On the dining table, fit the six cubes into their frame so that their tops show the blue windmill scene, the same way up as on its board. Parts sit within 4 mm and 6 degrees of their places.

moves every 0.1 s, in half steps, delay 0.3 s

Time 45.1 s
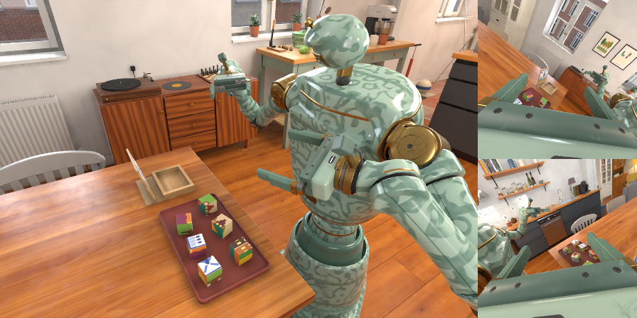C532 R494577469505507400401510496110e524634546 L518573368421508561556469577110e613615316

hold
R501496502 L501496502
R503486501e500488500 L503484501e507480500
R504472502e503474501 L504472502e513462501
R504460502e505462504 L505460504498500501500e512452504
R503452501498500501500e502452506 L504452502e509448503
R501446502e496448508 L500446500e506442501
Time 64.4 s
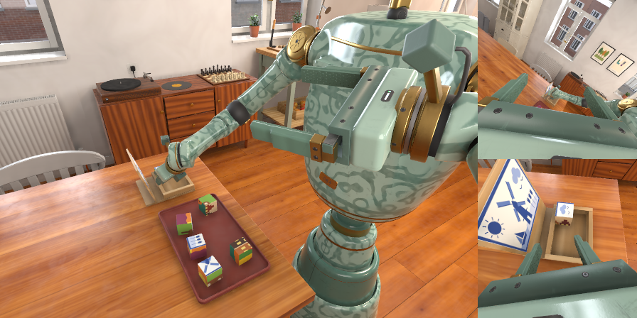C532 R439645443459576550563483576064e499597476 L513532330421508561556469577110e614568281

R559500383485446478500
R558498382484446484500
R557500384484446487500
R555502388483446490500
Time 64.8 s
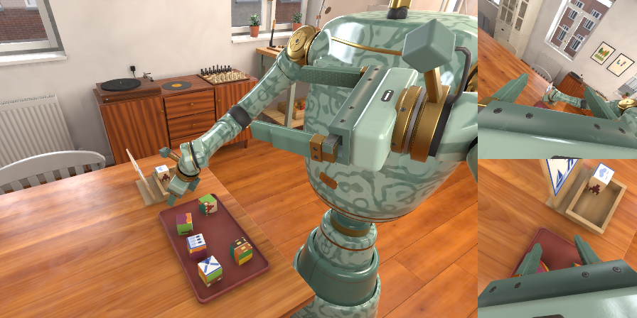C532 R452645418462589526525482595064e500599470 L513532330421508561556469577110e614568281

R549508402486452493500
R538512424489462498500
R524512450490474499500
R514510474493486500500
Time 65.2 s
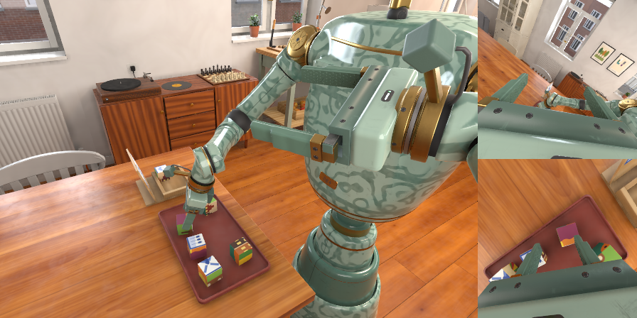C532 R464645392466594501483493598064e499599462 L513532330421508561556469577110e614568281

R504506492
R502502499
R500500500
R500500500
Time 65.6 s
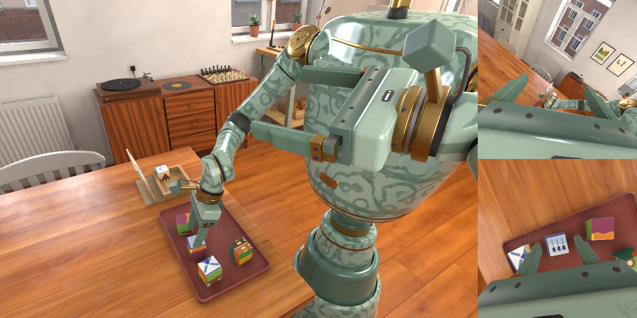C532 R470647380468594488463500593064e499599458 L513532330421508561556469577110e614568281

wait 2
R502506499
R504516499500498500500
R503526501
R501532502500500500493
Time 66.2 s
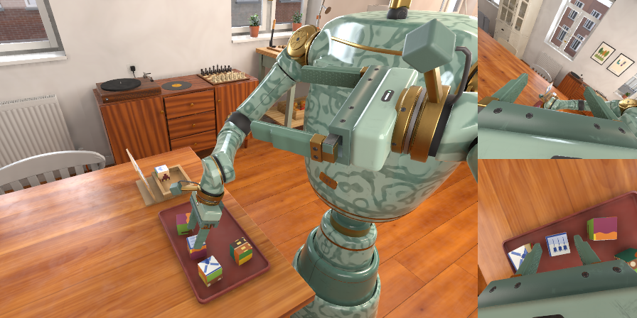C532 R470648380468594487463500593064e499599458 L513532330421508561556469577110e614568281

R503528501
R502518499
hold
R500500500
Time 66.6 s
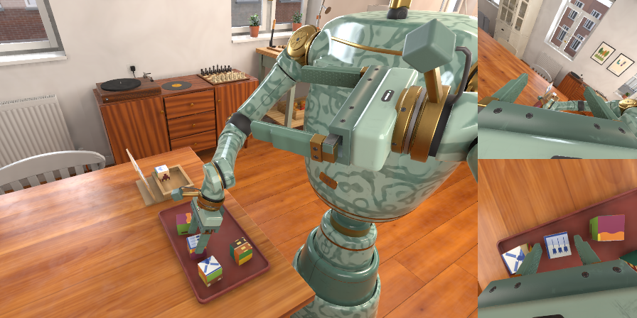C532 R471653380468594487462500593056e500600458 L513532330421508561556469577110e614568281

R500498500499500498477
R500500500
R500500500500500500500
hold
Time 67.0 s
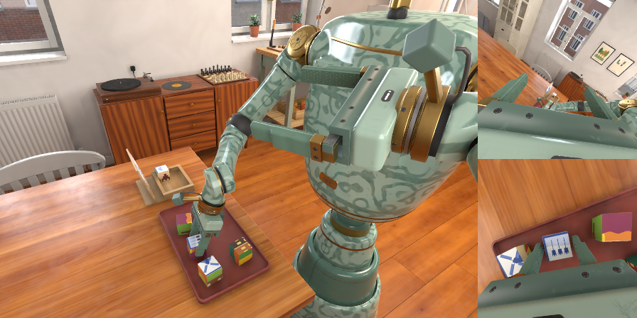C532 R471656380468594487462500593057e501601458 L513532330421508561556469577110e614568281

hold
hold
R501484502
R499462503
R495436511498510497500
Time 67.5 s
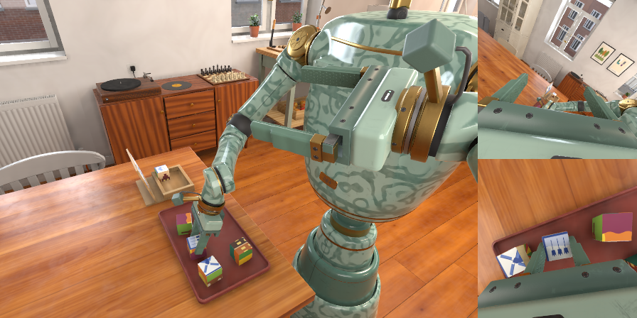C532 R471656380469594487462500593044e501601458 L513532330421508561556469577110e614568281

R492422524497522492500
R483434553493544486500
R473458578488566479500
R467482597488584475500
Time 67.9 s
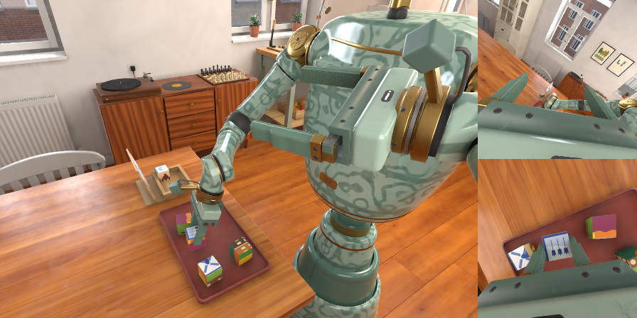C532 R470645382470595487467502594044e499599459 L513532330421508561556469577110e614568281

R462494605491594472500
R463500609495598475500e501488555
R461502611499600477500e500484553
R461502611502600477500e493476553
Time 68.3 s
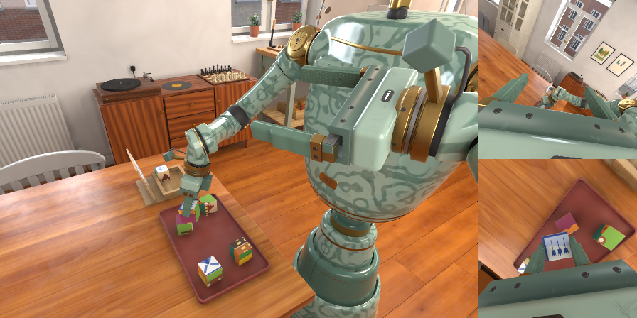C532 R465637396479597492511511599044e498597468 L513532330421508561556469577110e614568281

R461500611505598479500e489470551
R463498609509598482500e488466547
R463498609512600485500
R463500609517598489500
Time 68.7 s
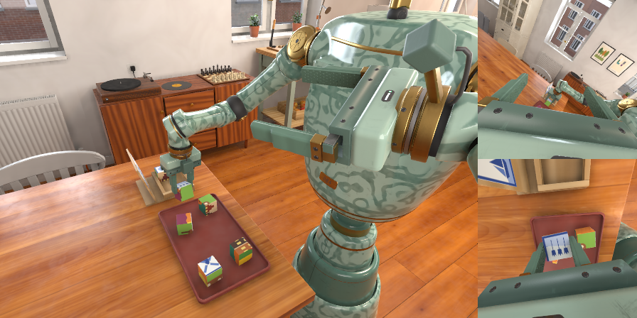C532 R455638423497600501583502555044e497594481 L513532330421508561556469577110e614568281

R462498608521596488500
R464498604525594490500
R467500597525588495500
R471502585524574496500
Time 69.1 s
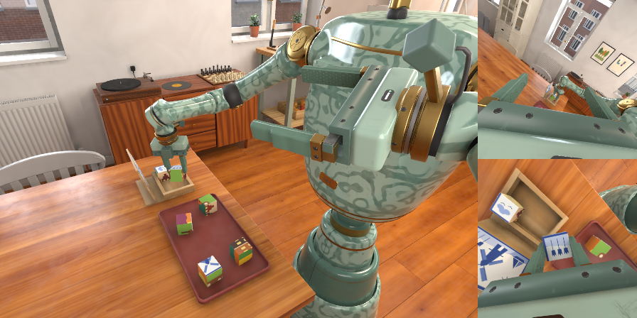C532 R447638448512599509598490482044e495585490 L513532330421508561556469577110e614568281

R477506569522560497500
R483512550519544499500
R489518534513530501500
R495516521507516500500
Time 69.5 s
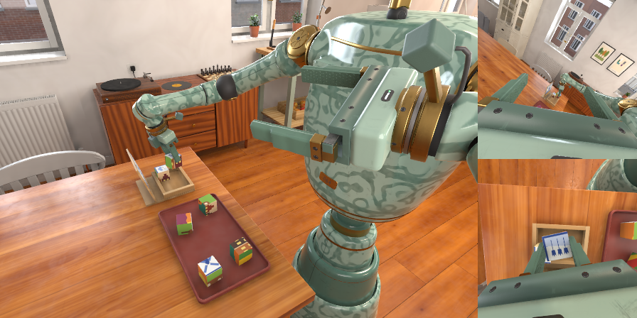C532 R440638468526596515567493426044e490578492 L513532330421508561556469577110e614568281

R497508509503506501500
R498504501
R500502500500500500500
hold
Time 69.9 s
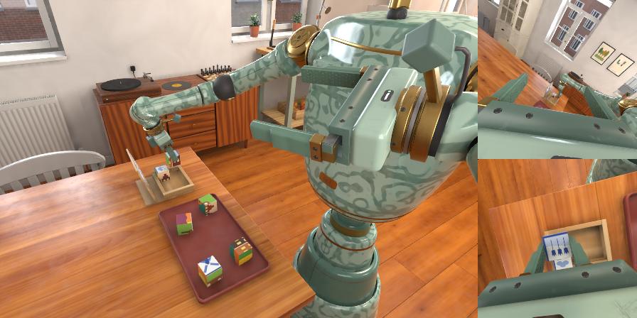C532 R437642475530594517551500414044e488578489 L513532330421508561556469577110e614568281

hold
hold
R501502497
R499508496499502498500
R499518496
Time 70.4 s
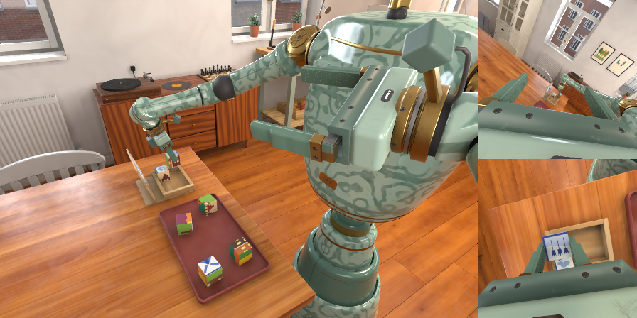C532 R437642475530594517551500414044e488578489 L513532330421508561556469577110e614568281

R499526498
R500528500
R499530498
R498530501
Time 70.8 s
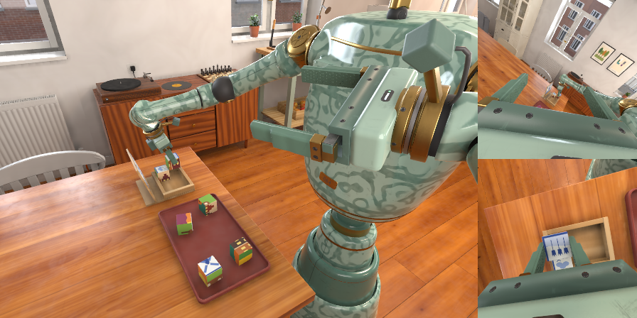C532 R437645474531594516550499413044e488579486 L513532330421508561556469577110e614568281

R499526503
R499518503
R501512502
hold
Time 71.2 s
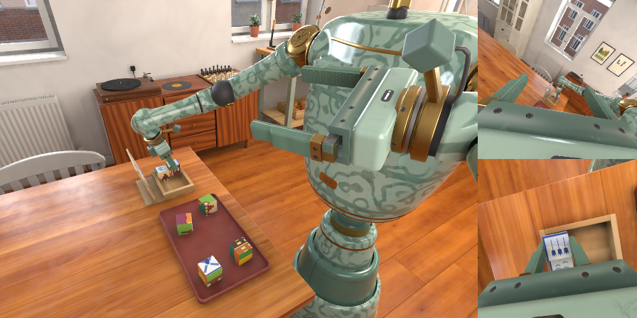C532 R437652474531594516550499413044e487580482 L513532330421508561556469577110e614568281

R500500500
R500500500502500499500
hold
hold
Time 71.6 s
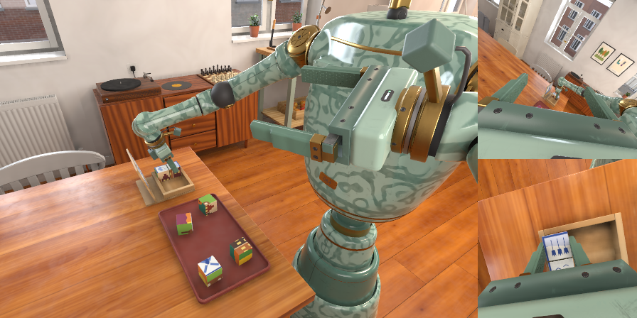C532 R437655474530594516550499413044e487581481 L513532330421508561556469577110e614568281

hold
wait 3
R501496502
hold
hold
